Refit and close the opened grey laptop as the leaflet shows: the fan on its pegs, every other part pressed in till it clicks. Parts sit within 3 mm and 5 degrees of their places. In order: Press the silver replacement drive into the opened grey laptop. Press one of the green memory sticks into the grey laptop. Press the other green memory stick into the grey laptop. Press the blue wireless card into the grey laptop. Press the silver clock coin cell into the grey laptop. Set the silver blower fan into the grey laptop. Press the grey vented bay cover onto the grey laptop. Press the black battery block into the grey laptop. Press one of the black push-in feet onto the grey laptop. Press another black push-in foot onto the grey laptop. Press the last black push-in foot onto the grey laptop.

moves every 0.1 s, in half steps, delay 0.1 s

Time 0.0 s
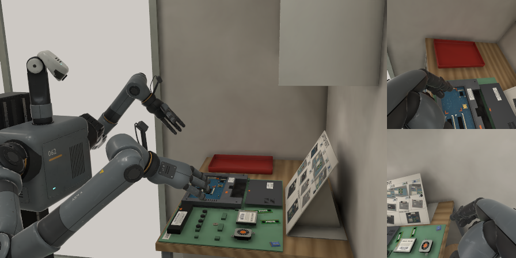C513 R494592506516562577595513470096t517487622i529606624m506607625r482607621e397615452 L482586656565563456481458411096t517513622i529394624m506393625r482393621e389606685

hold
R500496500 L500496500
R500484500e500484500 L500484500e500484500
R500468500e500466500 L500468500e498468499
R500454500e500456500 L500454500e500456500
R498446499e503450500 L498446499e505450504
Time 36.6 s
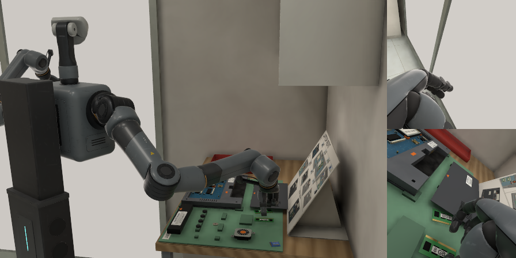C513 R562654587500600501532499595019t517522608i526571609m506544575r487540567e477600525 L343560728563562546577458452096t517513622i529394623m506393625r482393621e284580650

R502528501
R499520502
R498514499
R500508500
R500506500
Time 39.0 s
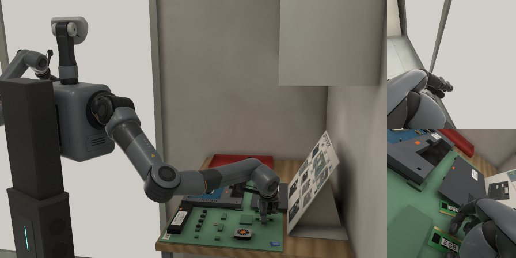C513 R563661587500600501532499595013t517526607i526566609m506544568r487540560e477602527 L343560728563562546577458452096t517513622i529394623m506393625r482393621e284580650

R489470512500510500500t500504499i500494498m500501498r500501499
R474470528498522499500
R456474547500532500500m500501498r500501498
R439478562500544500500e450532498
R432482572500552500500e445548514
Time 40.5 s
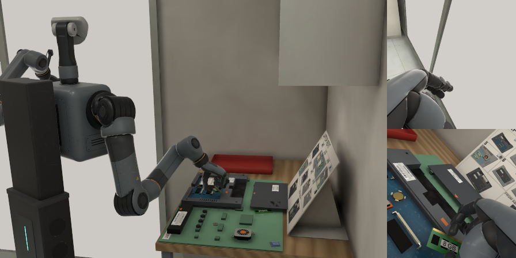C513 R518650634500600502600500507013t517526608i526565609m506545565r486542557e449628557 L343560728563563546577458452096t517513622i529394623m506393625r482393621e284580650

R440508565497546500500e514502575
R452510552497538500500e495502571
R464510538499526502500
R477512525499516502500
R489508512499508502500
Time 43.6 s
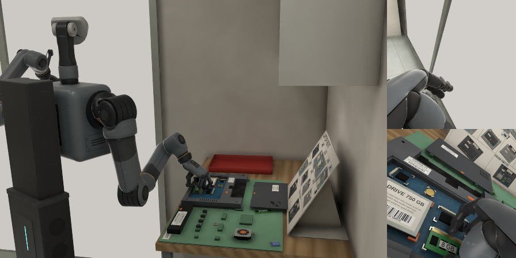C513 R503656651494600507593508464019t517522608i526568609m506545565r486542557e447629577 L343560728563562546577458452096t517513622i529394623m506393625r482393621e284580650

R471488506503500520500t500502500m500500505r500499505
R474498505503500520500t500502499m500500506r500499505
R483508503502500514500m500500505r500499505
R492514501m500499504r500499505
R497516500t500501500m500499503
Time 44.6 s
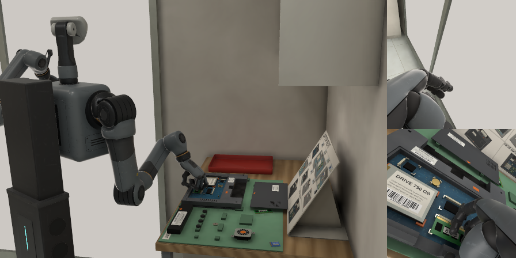C513 R497656652482598510591520464015t517524607i526567607m506544574r487540567e443629579 L343560728563562546577458452096t517513622i529394623m506393625r482393621e284580650

R496522499i500503504
R496516499
R496508499e504500498
R496498499i500504504
R497492500
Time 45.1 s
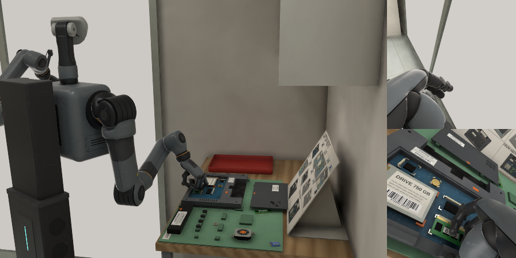C513 R497656652482598510591520464015t517524608i526568608m506544574r487540567e444629579 L343560728563562546577458452096t517513622i529394623m506393625r482393621e284580650

R498492499
hold
Ri500499499
Ri500498498
R503498500t500498500i500500498
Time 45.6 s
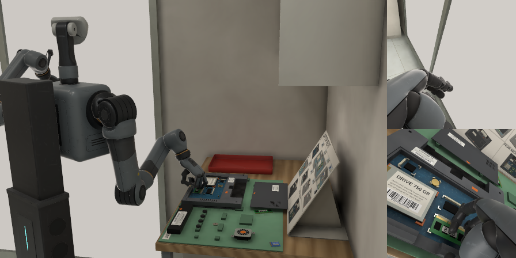C513 R496655652480598509591522464016t517524608i526570611m506544574r487540567e444629579 L343560728563562546577458452096t517513622i529394623m506393625r482393621e284580650

R508482496501500498500t500492500i500506499
R518468486502500497500t500487505i501512505
R542468467508500486500i501511505
R569476447515502476500e527502430
R582486433518504469500e532498399
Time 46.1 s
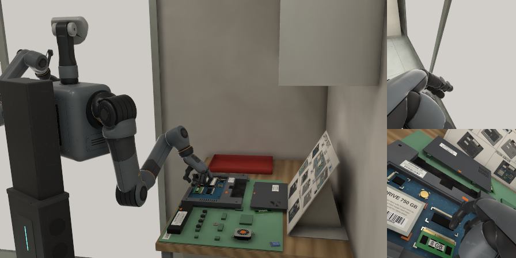C513 R503649647487598513592517465034t517512612i527581614m506544574r487540567e445629577 L343560728563563546577458452096t517513622i529394623m506393625r482393621e284580650

R584490430520504463500
R586494431514504461500e491490414
R586496434507504463500
R588498435499502472500
R590500435491502481500
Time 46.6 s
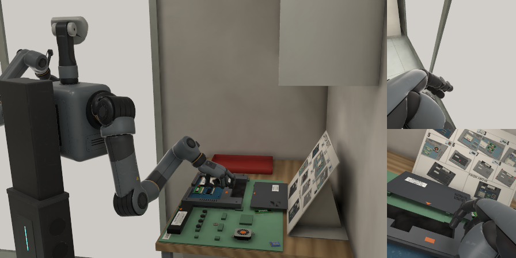C513 R527646630519595525592491463035t517511613i527582614m506544574r487540567e449627554 L343560728563562546577458452096t517513622i529394623m506393625r482393621e284580650

R593502435485502494500e544486478
R595502436481502506500e559484491
R595502436479500519500e568482506
R594504437478500526500e574480515
R586506444484500525500e570478517
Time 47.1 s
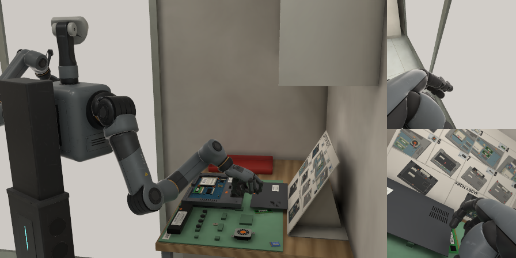C513 R552647612515598509593489464035t517511613i527582614m506544574r487540567e461623549 L343560728563562546577458452096t517513622i529394623m506393625r482393621e284580650

R573506452487500520500e558478513
R553510462492500514500
R533512475
R516508489
R505502496498500499500
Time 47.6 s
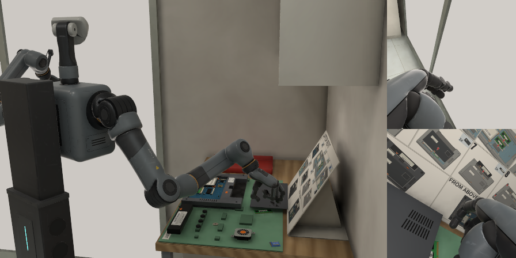C513 R567650601501600501594500465035t517511613i527582614m506544574r487540567e474618552 L343560728563562546577458452096t517513622i529394623m506393625r482393621e284580650

hold
hold
R500516500498500496500
R502532501498500493500
R502536501
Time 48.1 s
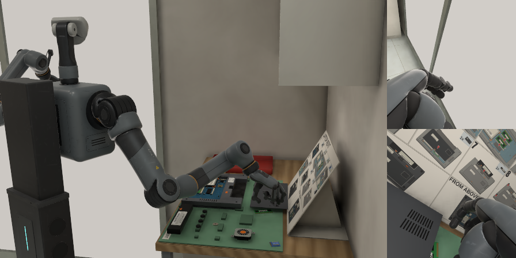C513 R568651601502600500594498465035t517511613i527582614m506544574r487540567e474618552 L343560728563562546577458452096t517513622i529394623m506393625r482393621e284580650

R500530500
R500522500
R499514502
R501508506
R501504508
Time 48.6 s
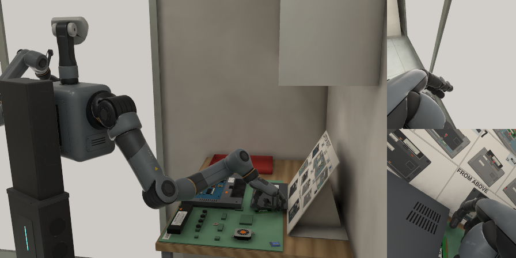C513 R568658601504600500594496465035t517511613i527582614m506544574r487540567e473619552 L343560728563563546577458452096t517513622i529394623m506393625r482393621e284580650

R502500514
R501500518
R503500522
R503500522
R503498522
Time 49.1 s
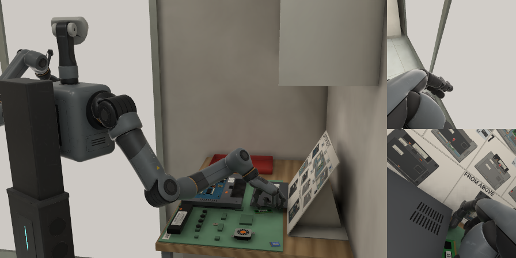C513 R568658605504600500594496465035t517511613i527582614m506544574r487540567e474619555 L343560728563562546577458452096t517513622i529394623m506393625r482393621e284580650

R505498524501498498500
R505500524
R503500522
R503500520
R502500514
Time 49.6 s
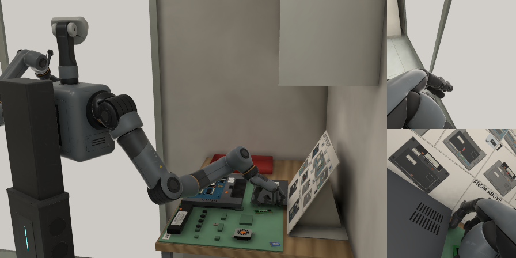C513 R570658612505600500594495466035t517511613i527582614m506544574r487540567e476619560 L343560728563562546577458452096t517513622i529394623m506393625r482393621e284580650

R500498507
R498494499
R498486493
R499478492
R499484494
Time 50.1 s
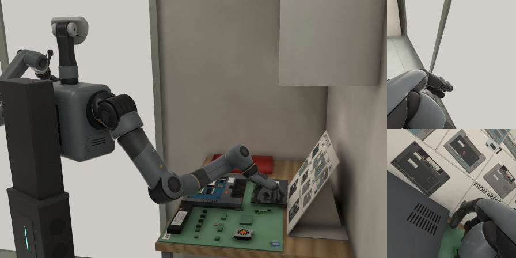C513 R569656613505600500594495466035t517511613i527582614m506544574r487540567e476619561 L343560728563562546577458452096t517513622i529394623m506393625r482393621e284580650

hold
hold
R501488498499494502500e507494488
R500478497499484502500
R496480495499464502500
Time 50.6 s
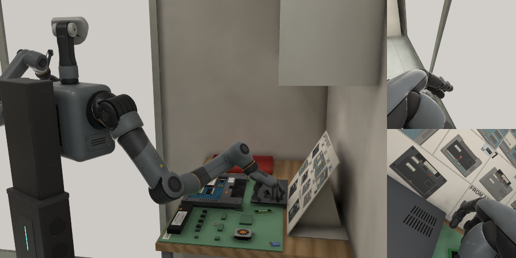C513 R570653612504600500595496469035t517511613i527582614m506544574r487540567e477619559 L343560728563563546577458452096t517513622i529394623m506393625r482393621e284580650

R496490492499446502500
R496496489499436502500
R496498489499432502500
R496498489499430502500
R494498491500430503500e513456435
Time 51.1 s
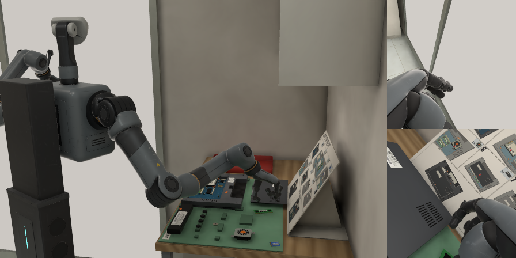C513 R568651610503600499598497521035t517511613i527582614m506544574r487540567e476615545 L343560728563562546577458452096t517513622i529394623m506393625r482393621e284580650

R494498491500430503500
R494500488500430503500
R494502488500430503500
R496502489500430503500
R496502489500430503500
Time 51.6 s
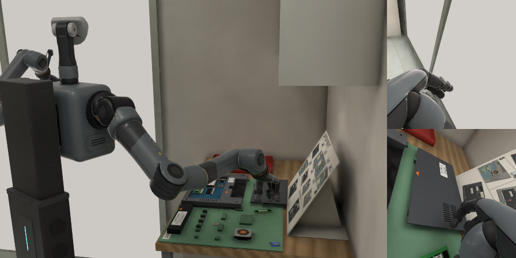C513 R566651608502600499570499572035t517511613i527582614m506544574r487540567e481602531 L343560728563562546577458452096t517513622i529394623m506393625r482393621e284580650

R496500492503430502500
R495500494503438502500
R496502495503448502500t501503496i500497496
R498506496500460503500t500508495i499492495
R498506496499472502500t500501500i500499500
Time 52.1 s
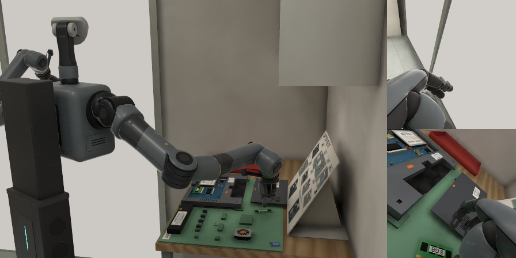C513 R565652605501600501515499599032t517513611i527580612m506544574r487540567e489594532 L343560728563562546577458452096t517513622i529394623m506393625r482393621e284580650

Rt500503500i500497500m500500499r500500498
R498500499502496501500t500502498i500498498m500500501r500500501
R500500500t500502497i500497497r500500501
Rt500502498i500498498m500500501r500500501
Rt500502500
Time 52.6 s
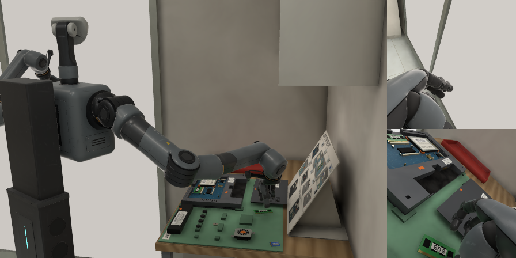C513 R565653605500600501505499600025t517518608i527575609m506544575r487540567e491593535 L343560728563562546577458452096t517513622i529394623m506393625r482393621e284580650

Rt500502499i500497499m500500499r500500499
Rt500499500i500499500
Rt500499500m500501500
R498510499t500502500i500498500m500500499
R498526499497500500500t500501500i500499500m500500501r500500501
R498532499t500503500i500497500m500500499r500500499
R500528500t500501500i500500501m500500501r500500501
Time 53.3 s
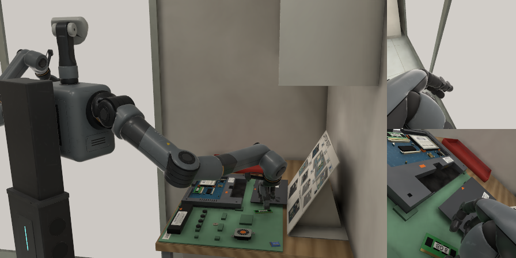C513 R564654605500600501505499600022t517519607i526572609m506544574r487540566e491594535 L343560728563562546577458452096t517513622i529394623m506393625r482393621e284580650

R500522500t500502500i500498500m500500499r500500499
R500516500t500501500i500501500m500500501r500500501
R499510502
R500506500
R498504499t500499500
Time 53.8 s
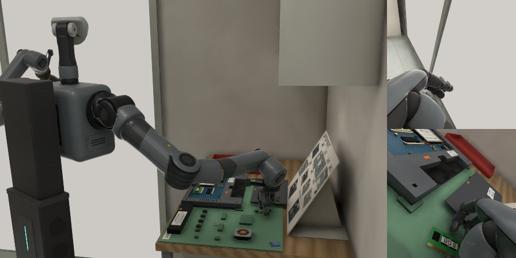C513 R564661605500600500505500600019t517522608i526571609m506544575r487540567e491596537 L343560728563562546577458452096t517513622i529394623m506393625r482393621e284580650

hold
hold
Rt500503500i500497500
R500502500t500505500i500495500
hold
Ri500496500
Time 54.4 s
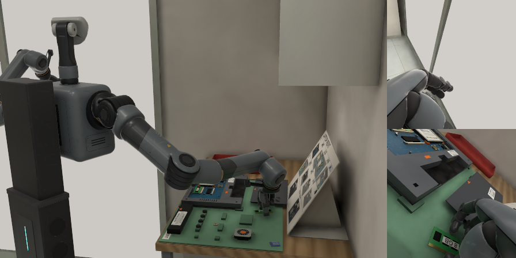C513 R564661605500600500505500600016t517524608i526569609m506544575r487540567e491596537 L343560728563562546577458452096t517513622i529394623m506393625r482393621e284580650

Ri500496500
Rt500498500i500500501
Rt500500499i500498499m500500499r500500499
R501502498t500501499i500498499m500500497r500500497
hold
Rt500503499i499496499m500500497r500500497
Rm500500497r500500497
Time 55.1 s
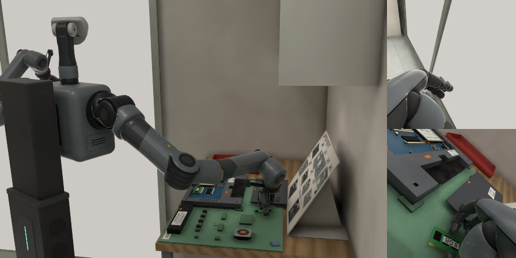C513 R564661605500600500505500600014t517525607i526566608m506544573r487540564e491596537 L343560728563562546577458452096t517513622i529394623m506393625r482393621e284580650

Rm500500497r500500497
Rt500502500m500500497r500500497
R500500500m500500497r500501498
R500492500m500500497
R500482500
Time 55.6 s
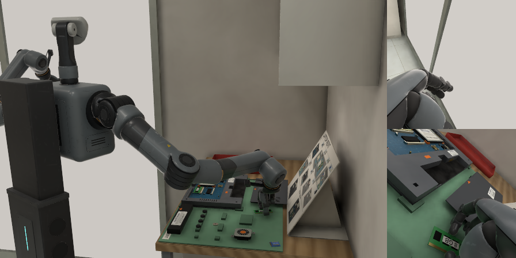C513 R564661605500600500505500600013t517526607i526566609m506544568r487541560e491596537 L343560728563562546577458452096t517513622i529394623m506393625r482393621e284580650

R496472505500498500500t501504499i500495499r500501499
R486464512500492497500
R466460529503476490500i500495498m500501498r500501498
R446460547505462479500
R429466562507452470500
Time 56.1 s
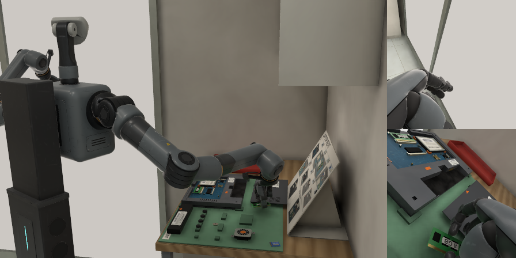C513 R562655607502600500501500600013t517525608i526565609m506544566r487542559e490594534 L343560728563563546577458452096t517513622i529394623m506393625r482393621e284580650

R420476568508444466500
R415486571506442472500
R415490574503442482500
R420494575495440496500
R423498577487440508500t501505498m500500499r500501499
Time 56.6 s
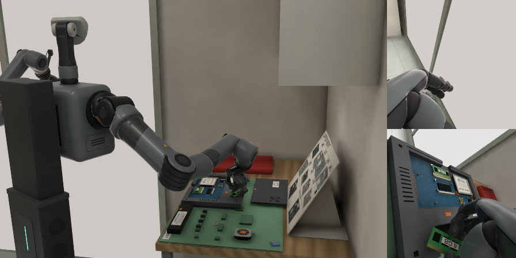C513 R540648626525596513449501586013t517525608i526565609m506545564r487542558e488595532 L343560728563562546577458452096t517513622i529394623m506393625r482393621e284580650

R425504579480442520500
R426508577477444525500
R434510568478450523500
R446514552483460517500
R463518533490472510500
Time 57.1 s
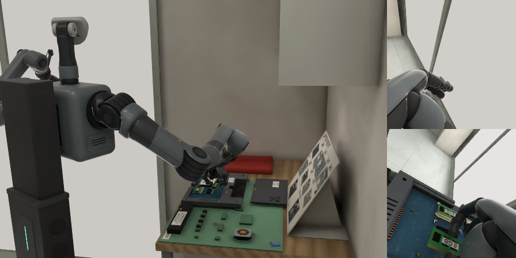C513 R520649646505600505413502548013t517526608i526565609m506545563r486543557e499597557 L343560728563563546577458452096t517513622i529394623m506393625r482393621e284580650

R479518519496484505500
R491512508
hold
hold
hold
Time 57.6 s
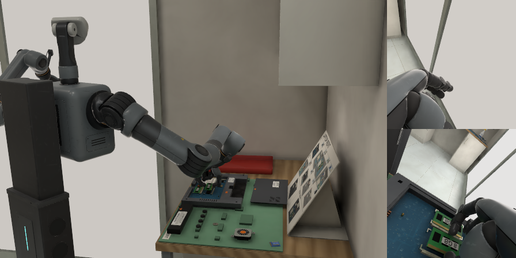C513 R514653651500600501407500536013t517526608i526565609m506545563r486543557e500598567 L343560728563563546577458452096t517513622i529394623m506393625r482393621e284580650

R498504499496502499500
R497510500490502500500
R497514500
R500514500
R500512500
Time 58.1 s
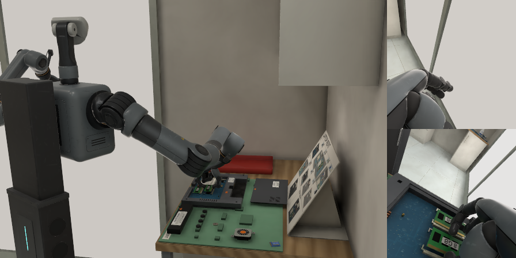C513 R514655651500600496407501536013t517526608i526565609m506545563r486543557e500598569 L343560728563563546577458452096t517513622i529394623m506393625r482393621e284580650

R500508500
hold
R500504500t501504499i500496499
Rt500501500i500499500
Rt500499500i500501500
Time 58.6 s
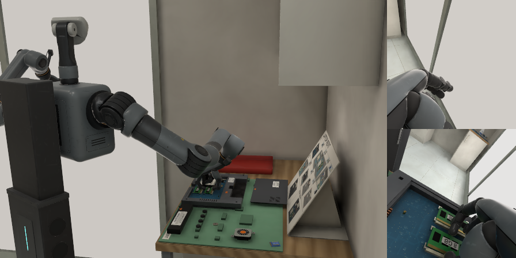C513 R514657651500600496407501537013t517526608i526565609m506545563r486543557e500599569 L343560728563562546577458452096t517513622i529394623m506393625r482393621e284580650

Rt500498500
Rt500497500i500503500
Rt500498500
Ri500502500m500500502r500499501
Rm500499504r500498504
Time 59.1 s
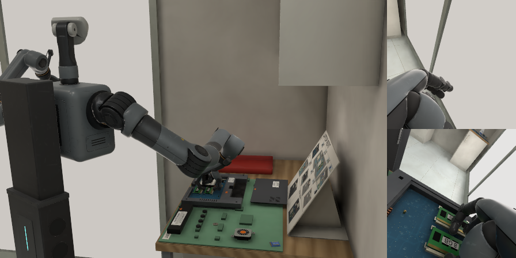C513 R514657651500600496407501537017t517523608i526568609m506545563r486543557e500599569 L343560728563563546577458452096t517513622i529394623m506393625r482393621e284580650

Rt500501500
R500498500
R500496500
R500490500m500500502r500500501
R497486500502500501500m500500505r500499503
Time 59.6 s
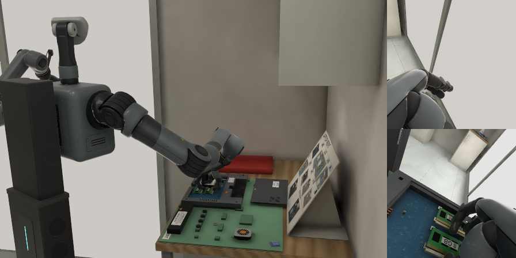C513 R514657651500600496407501536016t517524608i526569609m506544567r487541561e500599569 L343560728563563546577458452096t517513622i529394623m506393625r482393621e284580650

R488486503508502513500m500500505r500499504
R478490503515502526500m500500505r500499504
R478498503517502527500r500500503
R483506503512500521500
R490512503506500512500m500500501r500500501
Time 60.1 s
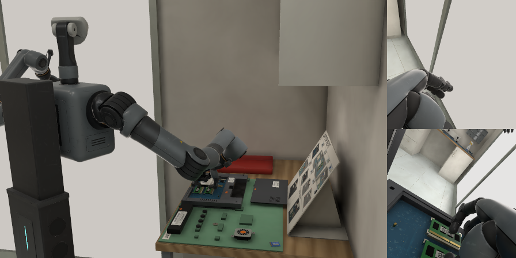C513 R509654652484598506409483537016t517524608i526569609m506544574r487540566e498601567 L343560728563562546577458452096t517513622i529394623m506393625r482393621e284580650

R496516502
R497518500
R498522499
R497524500
R496526499
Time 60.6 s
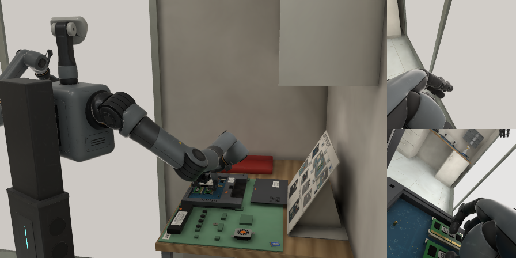C513 R509656652482598508409480537014t518525606i526569609m506544575r487540566e497602568 L343560728563562546577458452096t517513622i529394623m506393625r482393621e284580650

Rt499498503
Rt499497504
R494516501
R494506501
R497498500t499496505
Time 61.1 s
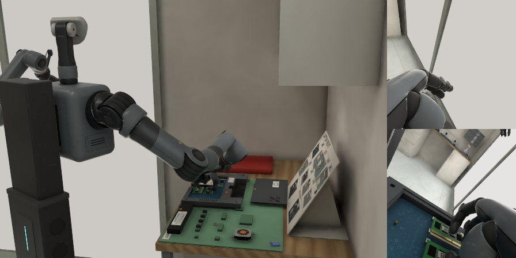C513 R509656652482598508409481537015t517525606i526569609m506544575r487540566e497602568 L343560728563562546577458452096t517513622i529394623m506393625r482393621e284580650

R497492500
hold
R500496500
Rt500501499
Rt500502498
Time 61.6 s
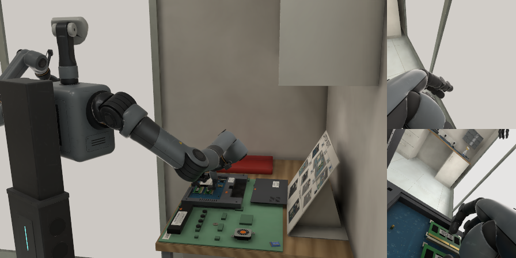C513 R508654652481598508409479536018t517521611i526569609m506544575r487540566e498602568 L343560728563562546577458452096t517513622i529394623m506393625r482393621e284580650

Rt501502497
hold
R501492496t500498499i500503500
R507476488501500498500
R518470466503498492500
R530474435507496488500t500499500
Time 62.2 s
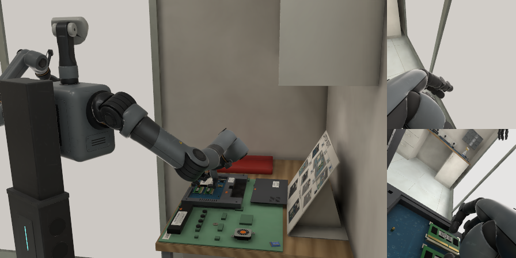C513 R508653652481598508409479536018t517523608i526570609m506544575r487540566e498601566 L343560728563563546577458452096t517513622i529394623m506393625r482393621e284580650

R539482414511496481500
R544488403513496475500
R545492399511494471500
R547494400508494469500
R545496402503496470500e480452416
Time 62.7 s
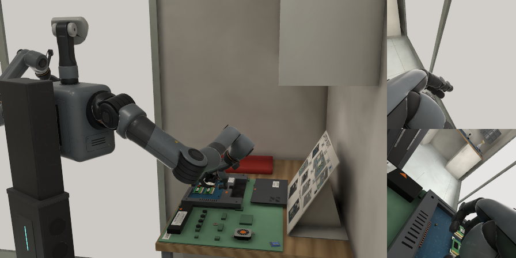C513 R520647629500598517405494531020t517521608i526572609m506544575r487540566e496595544 L343560728563562546577458452096t517513622i529394623m506393625r482393621e284580650

R545496402499496472500
R545498402495496474500
R547500403489496477500
R549500404486494485500
R551502404485494494500
